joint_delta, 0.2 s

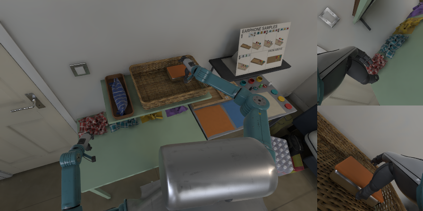R joints 88 46 -87 76 35 -36 59, 715 -306 410, 49 0 -87, 87 0 49, 96, tips 15 -13 122, 21 108 123, 4 108 124. L joints 6 34 2 105 43 -57 -9, 489 344 193, 20 -5 -98, -95 25 -21, 39, tips 15 -20 124, 21 -74 125, 4 -74 125. Torso joints 400. Base. Camera 43 136 1095, 53 -24 -81, -33 -94 6

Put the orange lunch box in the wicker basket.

R505490492482504510499500t500498500i500501500m500501501 L500500500500500500500499t500500500i500500500m500500500 B500500500
